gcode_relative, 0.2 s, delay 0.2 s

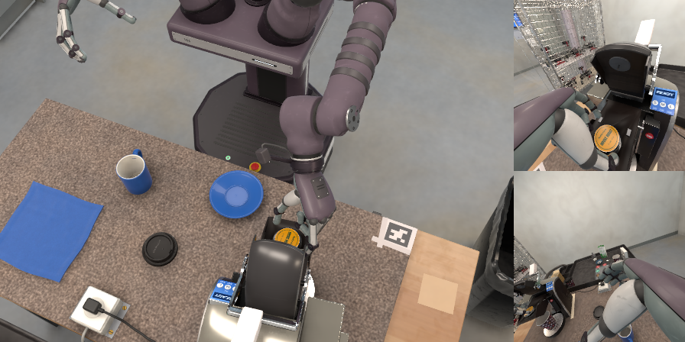R 547 -81 1234, 28 77 -58, 94 -35 -2, 114, tips 15 -24 137, 21 109 141, 4 109 141, -13 110 136, -28 111 118. L 748 417 1047, 37 -23 -90, -54 -84 -1, 44, tips 15 0 140, 15 -84 140, 7 -35 80, -9 -32 70, -22 -32 62. Camera 1119 560 1993, -44 -24 -86, -40 92 -5

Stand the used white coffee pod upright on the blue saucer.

T2 G91 G1 X-0.5 Y-1.5 Z-3.4 A0.0 B0.0 C0.0 S44.3
